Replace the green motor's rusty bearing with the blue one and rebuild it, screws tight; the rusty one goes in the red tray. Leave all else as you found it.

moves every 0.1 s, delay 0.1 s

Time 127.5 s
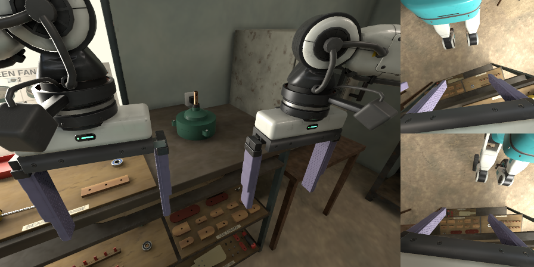C530 R539571314500600500404500472128e610515291 L471564296500600500404500472128e404507262 E483530

hold
R500498500 L500498500
R500494500e500494500 L500494500e500494500
R500487500e500487500 L500487500e500487500
R500482500e500481500 L500482500e500481500
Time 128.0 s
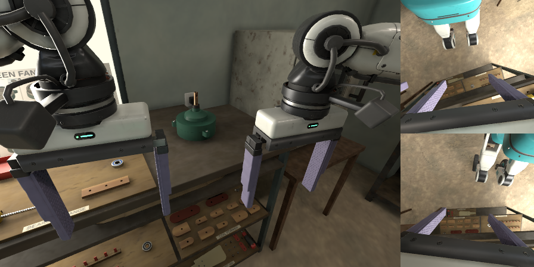C530 R540571314500600500404500472128e610516291 L471564296500600500404500472128e404508262 E483530

R500477500e500479500 L500477500e500479500
R500474500e499477500 L500474500e501477500
R500475500e499478500 L500475500e501477500
R500478500e500479500 L500478500e500479500
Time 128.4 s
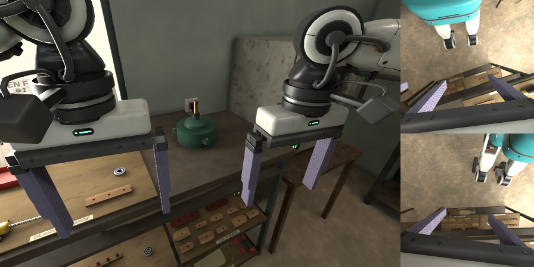C530 R540569314500600500404500472128e610516291 L471562296500600500404500472128e405508262 E483530

R500480500e500479500 L500480500e500480500
R500480500e500479500 L500480500e500480500
R500480500e500479500 L500480500e500479500
R500480500e500479500 L500480500e500479500
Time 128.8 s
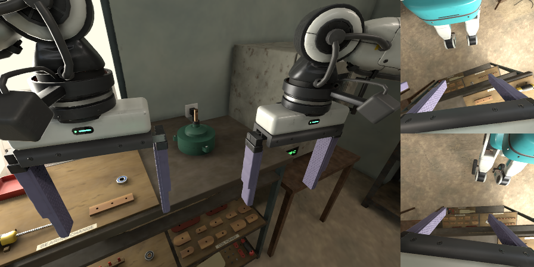C530 R540569314500600500404500472128e610516291 L471562296500600500404500472128e405508262 E483530

R500480500e500480500 L500480500e500479500
R500480500e500480500 L500480500e500480500
R500480500e500480500 L500480500e500480500
R500480500e500480500 L500481500e500480500
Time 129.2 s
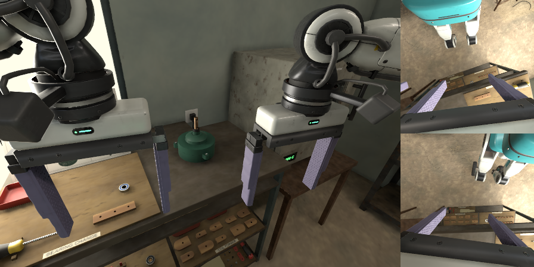C530 R540569314500600500404500472128e610515291 L471562296500600500404500472128e405507262 E483530

R500481500e500480500 L500481500e500480500
R500481500e500480500 L500481500e500480500
R500484500e501481500 L500483500e499481501
R500489500e501485500 L500489500e499485501
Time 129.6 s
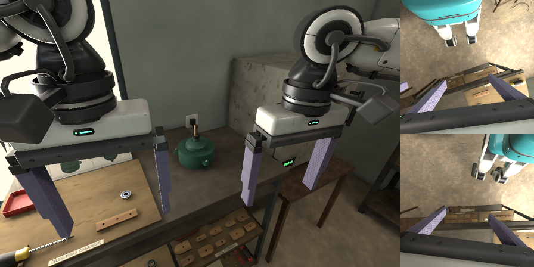C530 R539570314500600500404500472128e610516291 L471563296500600500404500472128e405508262 E483530

R500495500 L500495500
hold
hold
hold
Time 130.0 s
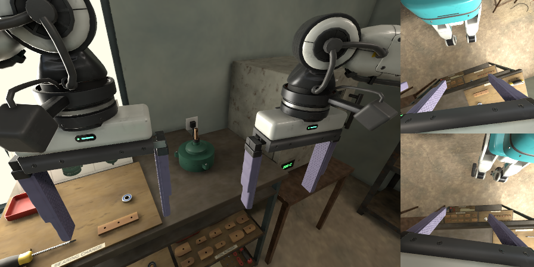C530 R540571314500600500404500472128e610515291 L471564296500600500404500472128e404507262 E483530

hold
hold
B503500496
B508500487
B514500477
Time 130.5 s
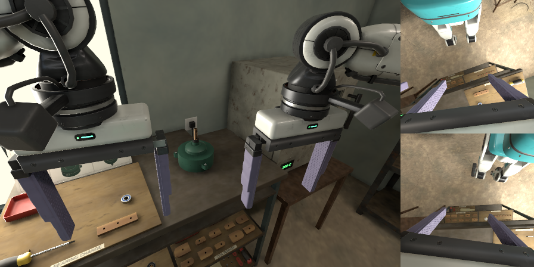C530 R540571314500600500404500472128e610515292 L471564296500600500404500472128e405507262 E483530

B519499468
B525499459
R501500500 L501500501 B530499451
B534498443
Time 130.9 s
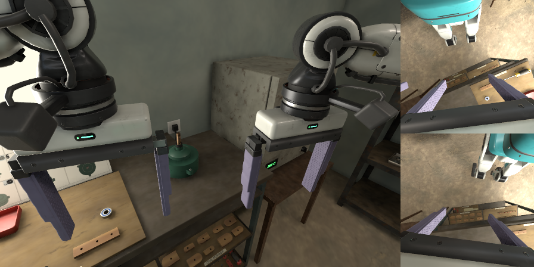C530 R540571314500600500404500472128e609515292 L471564296500600500404500472128e404507259 E483530

B538498436
B542497431
R501500500 L501500500 B544497427
B546497423
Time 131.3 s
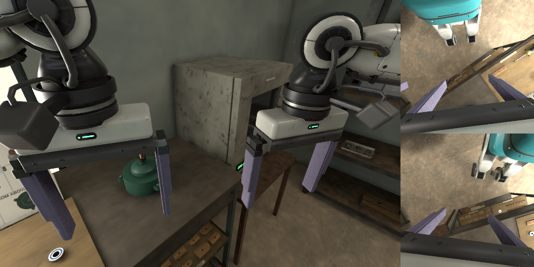C530 R540571314500600500404500472128e611515291 L471564296500600500404500472128e405507262 E483530

L501500500 B548497420
B548496420
B548496420
B547496421
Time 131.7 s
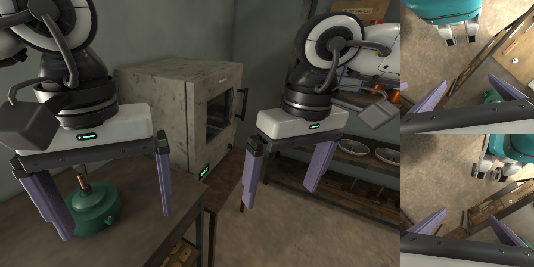C530 R540571314500600500404500472128e609515291 L471564296500600500404500472128e404507256 E483530

B545497424
B543497429
R500500500 B540498433
B537498439
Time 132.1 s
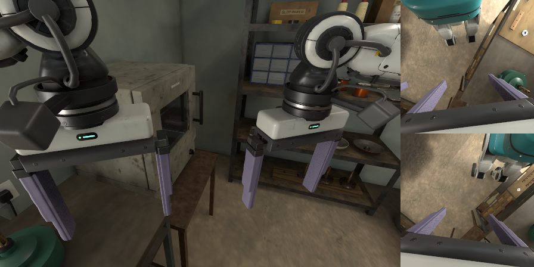C530 R540571314500600500404500472128e609515291 L471564296500600500404500472128e404507257 E483530

B532498446
B527499454
B522499463
B517500472
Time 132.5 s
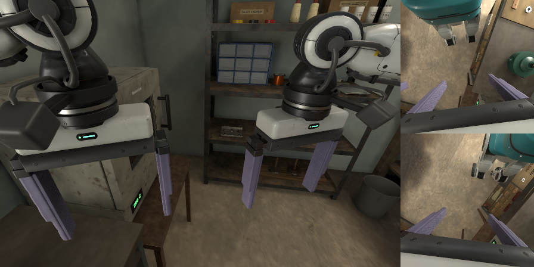C530 R540571314500600500404500472128e610515291 L471564296500600500404500472128e404507259 E483530

R499500500 L499500499 B512500481
B506500491
B501500501
B499500510
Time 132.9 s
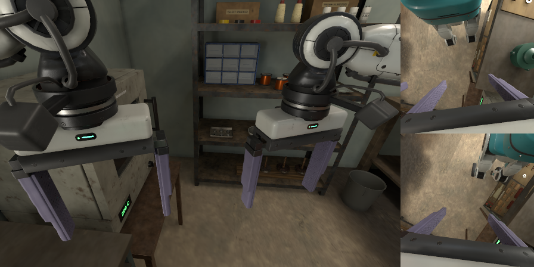C530 R540571314500600500404500472128e610515291 L471564296500600500404500472128e405507262 E483530

B500500519
R499500500 B500500528
L499500501 B500500536
B500500544
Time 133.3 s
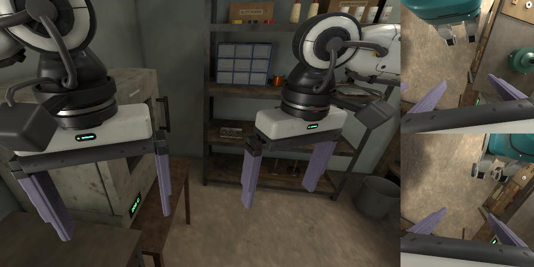C530 R539571314500600500404500472128e611515290 L471564296500600500404500472128e405507263 E483530

R499499500 L499499499 B501500551
L499500500 B501500558
B500500564
B500500569
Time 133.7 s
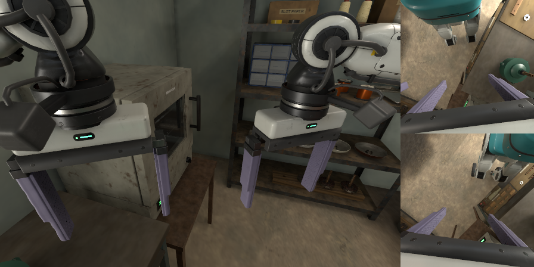C530 R539571314500600500404500472128e612515289 L470564296500600500404500472128e406507264 E483530

B500500574
B500500577
B500500580
R499500500 L499500499 B500500581
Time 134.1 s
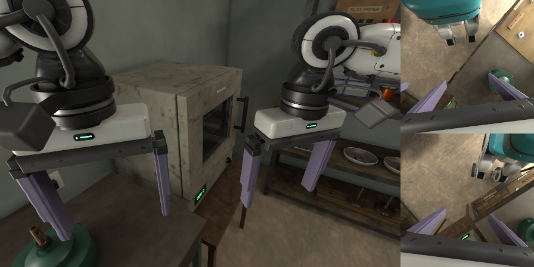C530 R539571314500600500404500472128e612515288 L470564296500600500404500472128e406507265 E483530

B500500582
B500500581
B500500579
B500500577
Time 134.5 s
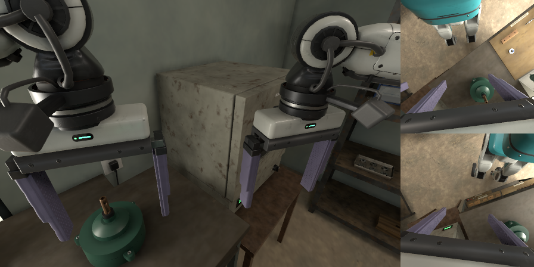C530 R539571314500600500404500472128e612515288 L470564296500600500404500472128e406507265 E483530

B500500573
B500500569
L501500500 B500500564
B500500558
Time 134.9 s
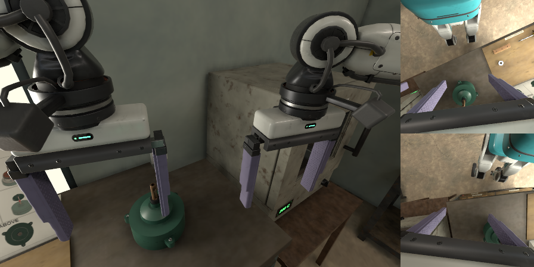C530 R539571314500600500404500472128e610515292 L470564296500600500404500472128e404507262 E483530

R501500500 B500500550
B500500543
B500500535
R501500499 B500500527
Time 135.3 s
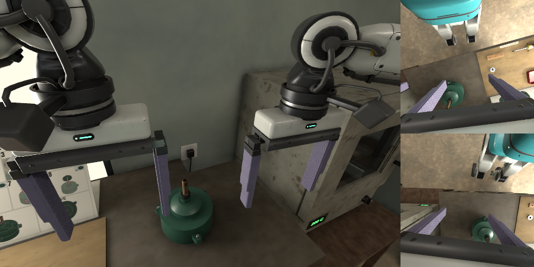C530 R539571314500600500404500472128e611515290 L470564296500600500404500472128e405507263 E483530

B500500518
L501500500 B500500509
hold
L501500501
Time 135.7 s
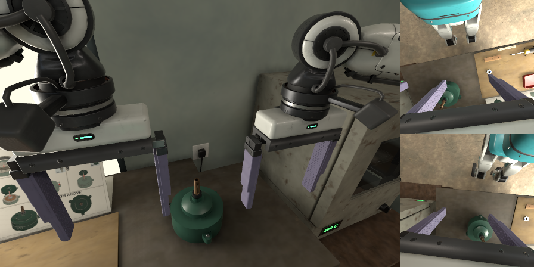C530 R539571314500600500404500472128e610515291 L471564296500600500404500472128e404507262 E483530

hold
L500500500
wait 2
E503502
E522514
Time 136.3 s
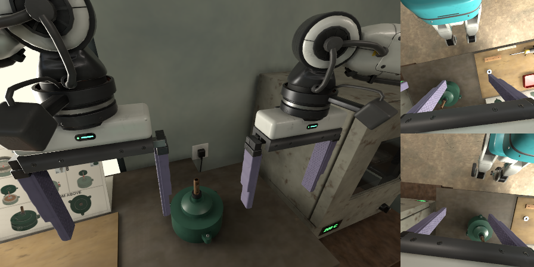C530 R539571314500600500404500472128e610515291 L471564296500600500404500472128e404507262 E483530

E551534
E581554
E596564
E589560
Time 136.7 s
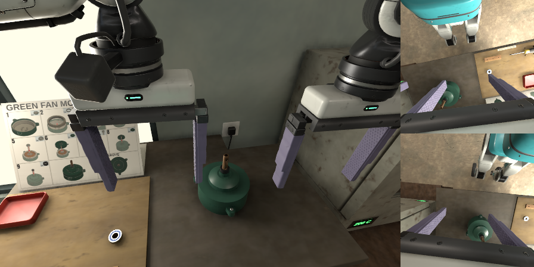C538 R558567304500600500400500495128e622512266 L487561302500600500400500495128e415504284 E496538

E562542
hold
hold
hold
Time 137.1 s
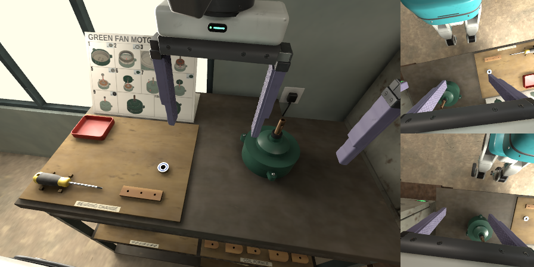C549 R576564289500600500402500521128e628508235 L507557305500600500402500521128e433500307 E512548

hold
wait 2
R498503507500500500460 L494503501500498500460
R494506515500500500460 L486507502500494500460
R489512528500499500460 L472514504500489500460
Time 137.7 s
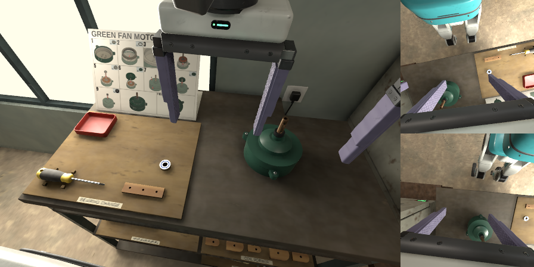C549 R576564290500600500402500522128e627508236 L507557305500600500402500521128e432500307 E512549

R485516541500498500460 L461520505500485500460
R482520550500498500460 L453524505500481500464
R480522554501499500462e472500543 L449525506500480500500e450514487
R480522555501499500500e469502542 L448526506499479500500e450516483
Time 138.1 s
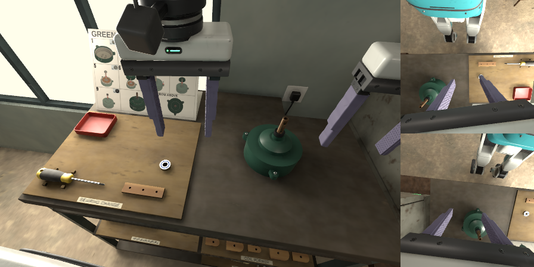C549 R571570306500600499402500519080e621507250 L491565307500600501400500499063e416505306 E512549

R480521554501498500500e466507541 L448526505499479500500e452518480
R481521552 L449526506500480501500
R483519547502499500500 L449525506500480501500
R488514534502499500500 L448526505500479501500
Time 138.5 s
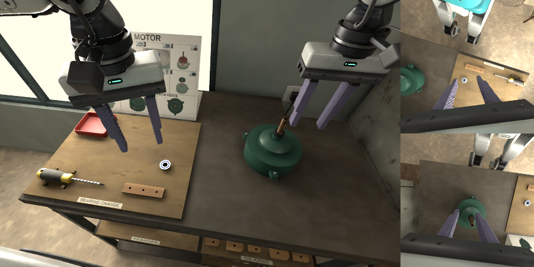C549 R562580329500600498402500518050e606510268 L469577310501600500405501468059e395513297 E512549

R492508521 L448526505500479501500
R497503510 L448525506500479501500
L449526506500479501500
L449526505500480501500
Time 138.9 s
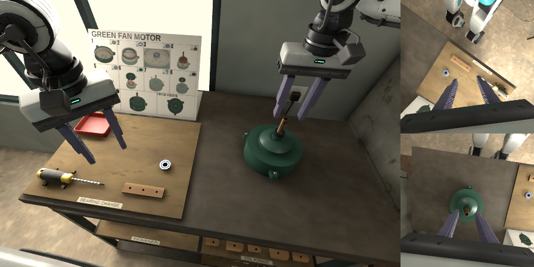C549 R559584339500600499401500517050e598514275 L446588313500600500420500440059e378524282 E512549

L448525506500480501500
L448526506500479500500
L449526506500479500500
L449526506501480501500
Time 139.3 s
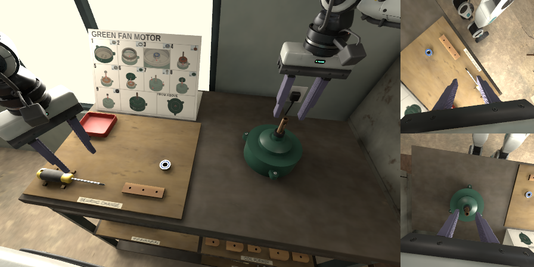C549 R559584339500600500401500517050e598514275 L424600315501600499443500418059e368533265 E512549

L449525506501480501500
L451524506500481501500
L457522505500483501500e498506485
L469516504500487501500e499505490
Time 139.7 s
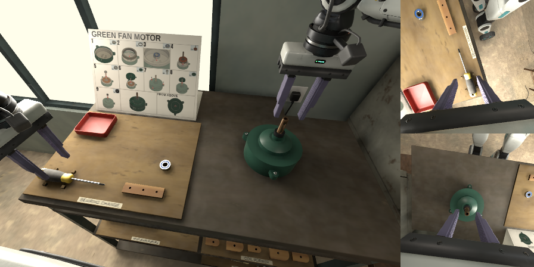C549 R559584339500600500401500517050e599514275 L402611318501600500470500405059e365536253 E512549

L481509503501492501500e500503495
L491503501e500501497
L498501500500499500500
hold
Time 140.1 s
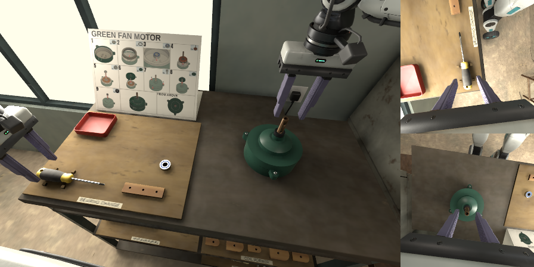C549 R559584339500600500401500517050e598514275 L392615319500600500483500401059e364537250 E512549

hold
R499500500 L500500500
hold
hold
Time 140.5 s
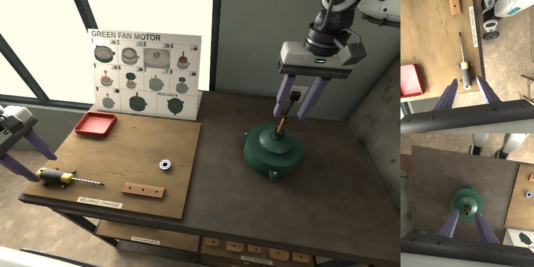C549 R559584339500600500401500517050e598514275 L392615319500600500483500401059e364537250 E512549

hold
R501507502 L501504500
R502516504 L502510501
R502527503 L503517502
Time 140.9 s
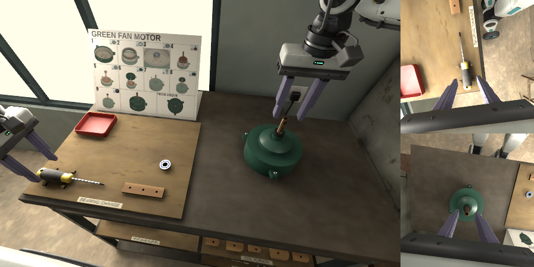C549 R559586340500600500401500517050e598514276 L393617319500600500483500401059e364537251 E512549

R501534501 L503521501
R500536499 L502520500
R500532500e499513504 L500518500501499500500
R500524500e498507503 L499515500
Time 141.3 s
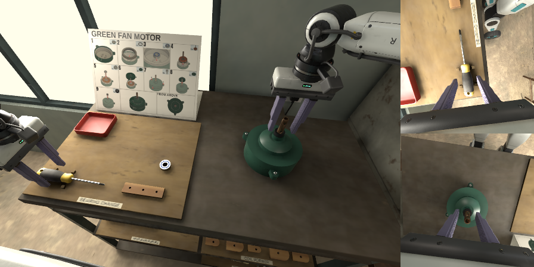C549 R559600340500600500401500517050e599521277 L393625320500600500483500401059e365537253 E512549

R500515500e498505503 L500511500
R499507500500499500500 L500506500
R500502500
L500500500
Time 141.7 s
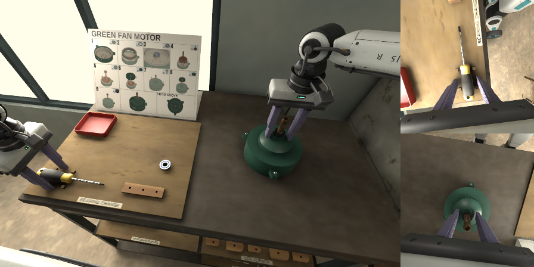C549 R559606340500600500401500516050e598523278 L393629320500600500484500401059e365537254 E512549

R500500500500500500471 L500500500500500500460
L500500500500500500460
L500500500500500500460
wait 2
L500500500500500500460
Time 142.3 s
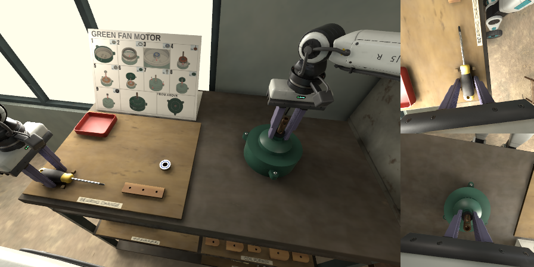C549 R559606340500600500401500516030e598523278 L393629320500600500484500401034e365537254 E512549

L500500500500500500490
L500500500500500500490
L500500500500500500490
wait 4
R500494500 L501492500
R500485499 L502483502500501500500
R500468499 L506472509503504500500
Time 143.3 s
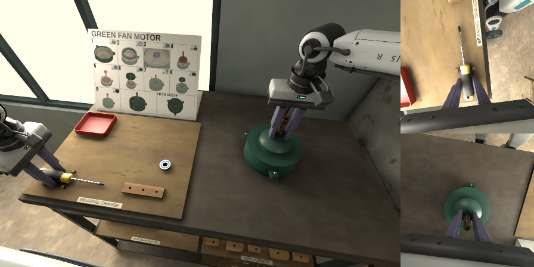C549 R559605340500600500401500516030e598523278 L393628320500600501484501401033e365537254 E512549

R500455500 L512465518507509501500
R500448500 L520466532515516502500
R500448499 L530472544522523502500
R506454498 L538475548525526502500
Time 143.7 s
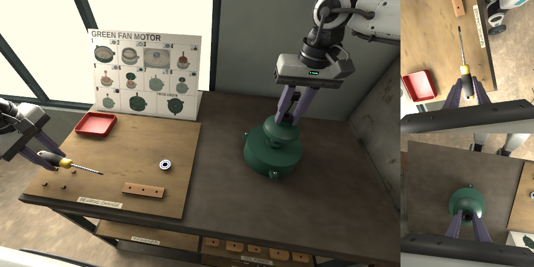C549 R559588340500600500401500516030e598515276 L399615328499599513470512405033e365536253 E512549

R513464495 L543477547526526502500
R529482489 L550479544526527502500
R542498484e528496478 L555480539526527502500
R549507482e532502475 L559480534526527502500
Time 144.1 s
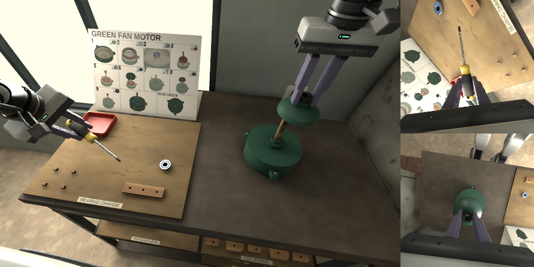C549 R566573337500600500401500516030e602509272 L417605348508588547437541434033e366535257 E512549

R549511481e531507475 L561481527526526502500
R547517483 L564482519525526501500
R541522485 L563482512524525501500e507499521
R527520490 L545488505516517501500e505499516
